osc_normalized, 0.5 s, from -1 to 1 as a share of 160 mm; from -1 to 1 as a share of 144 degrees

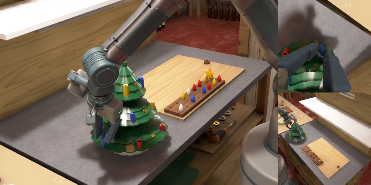R 389 424 91, 30 -7 -95, 89 38 26, 20. Camera -447 891 690, 72 -53 -45, -61 -79 -6

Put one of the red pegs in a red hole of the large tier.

[0.008, -0.002, 0.117, 0.000, 0.000, 0.000, 0.55]
